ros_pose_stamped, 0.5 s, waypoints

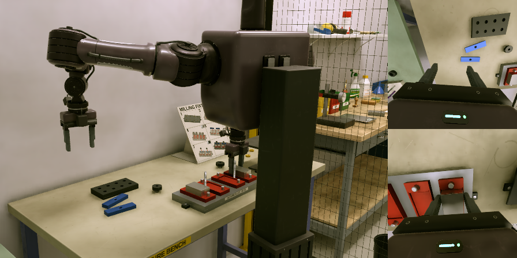R 401 -262 909, 0 0 -100, 22 -98 0, 55. L 464 392 1103, 0 0 -100, -1 -100 0, 72. Base. Camera -823 808 1500, 80 -55 -25, -56 -83 1
right_pose: {position: {x: 0.4011, y: -0.2616, z: 0.9092}, orientation: {x: -0.994, y: -0.109, z: -0.002, w: 0.001}}
right_gripper: {position: 0.0551}
left_pose: {position: {x: 0.4644, y: 0.3922, z: 1.1031}, orientation: {x: 1.000, y: -0.003, z: -0.001, w: 0.001}}
left_gripper: {position: 0.0717}
base: {forward: 0.0000, left: 0.0000, turn_left: 0.000}

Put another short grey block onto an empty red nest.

right_pose: {position: {x: 0.4005, y: -0.2619, z: 0.9281}, orientation: {x: -0.994, y: -0.109, z: 0.000, w: 0.000}}
right_gripper: {position: 0.0656}
left_pose: {position: {x: 0.4638, y: 0.3916, z: 1.1032}, orientation: {x: 1.000, y: -0.010, z: -0.001, w: 0.002}}
base: {forward: 0.0001, left: -0.0002, turn_left: -0.001}
